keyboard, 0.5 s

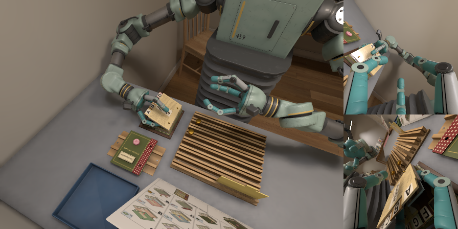R -24 527 381, 85 29 -43, -25 96 14, 64, tips 0 -41 147, 35 20 146, -35 18 146. L 136 372 365, -91 2 41, -2 -100 1, 65, tips 0 40 147, 35 -20 147, -35 -20 147. Base. Camera 588, 2 81 59, 100 -2 0

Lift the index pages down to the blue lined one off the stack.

R> a1 f3 x1 middle 1 2 1
